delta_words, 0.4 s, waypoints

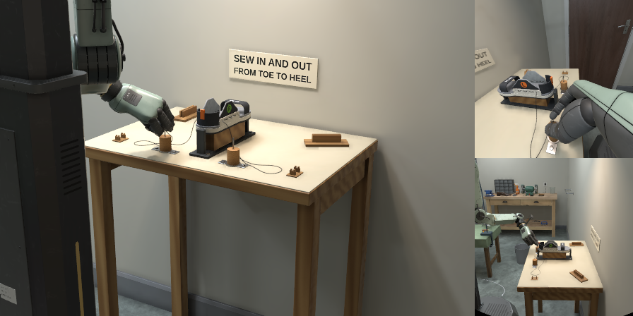R -191 508 1734, 33 76 56, 84 3 -54, 3, tips 19 40 149, 21 72 150, 8 53 90, -13 49 80. Base. Camera 1380, 0 33 95, 100 -1 0

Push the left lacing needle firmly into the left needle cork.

R right 0 close 2t500509499i501492500m500500500r500500499
